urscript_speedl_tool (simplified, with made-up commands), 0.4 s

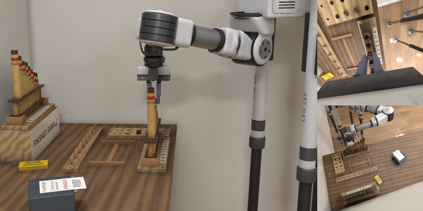R -18 372 1575, 0 100 0, 100 0 -6, 17. Base. Camera 1308, 0 24 97, 100 1 0

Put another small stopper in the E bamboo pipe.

speedl(in_tool([0.000, 0.000, 0.029, 0.00, 0.00, 0.00]), a=5)
rq_move(223)
set_base([0.000, 0.000, 0.000])
